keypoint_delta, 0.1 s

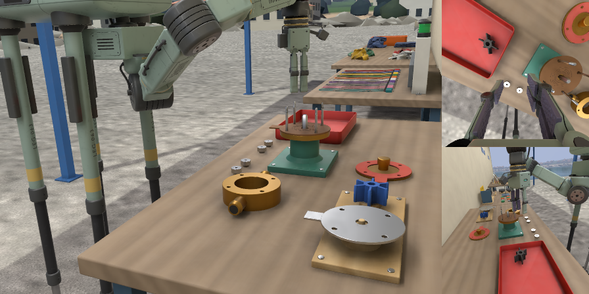R 197 167 1124, 1 100 0, 7 0 -100, 46. Base. Camera 350, -1 29 96, 100 5 0

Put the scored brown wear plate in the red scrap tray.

R464493451510499499485499500 B500500500
